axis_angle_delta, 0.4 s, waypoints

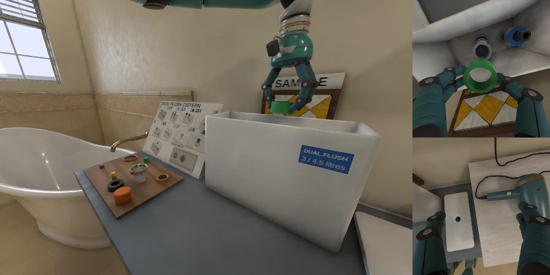R 457 -247 1115, 58 -1 -81, -2 -100 0, 126, tips 0 -75 146, 12 74 147, -12 74 147. L 574 191 1056, 2 -1 -100, 24 97 0, 49, tips 0 33 145, 12 -33 146, -12 -33 146. Base. Head 46 17. Camera 173 67 1078, 67 68 -30, 72 -70 0

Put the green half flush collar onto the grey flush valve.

right position: 0.0 0.0 0.0; thumb: 0.0 0.0 0.0; index: 0.0 0.0 0.0
left position: -3.3 0.8 -1.9; rotation: -0.42 0.49 -0.76 0.6; gripper: 3.4; thumb: 0.0 -2.4 -0.7; index: 0.0 2.1 -0.5; middle: 0.0 2.1 -0.5
base: 0.0 0.0 0.0
head: -0.1 0.0
